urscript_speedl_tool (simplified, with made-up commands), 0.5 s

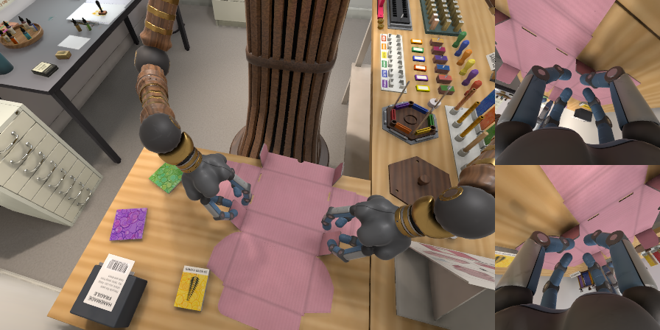R -71 642 280, 46 87 -17, 88 -47 -7, 31, tips 0 -21 175, 30 0 179, 0 29 179, -29 0 179. L 193 642 189, -46 87 15, 73 47 -49, 30, tips 0 20 174, 30 0 179, 0 -29 179, -29 0 179. Base. Camera 728, -5 85 53, 100 5 0

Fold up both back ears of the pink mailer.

right: speedl(in_tool([-0.013, 0.082, 0.047, -0.27, -0.12, -0.64]), a=5)
right: rq_move(201)
right: set_thumb([0.000, -0.018, 0.009])
right: set_index([0.000, 0.000, 0.000])
right: set_middle([0.000, 0.000, 0.000])
right: set_ring([0.000, 0.000, 0.000])
left: speedl(in_tool([-0.013, -0.081, 0.046, 0.27, -0.11, 0.63]), a=5)
left: rq_move(201)
left: set_thumb([0.000, 0.019, 0.008])
left: set_index([0.000, 0.000, 0.000])
left: set_middle([0.000, 0.000, 0.000])
left: set_ring([0.000, 0.000, 0.000])
set_base([0.000, 0.000, 0.000])
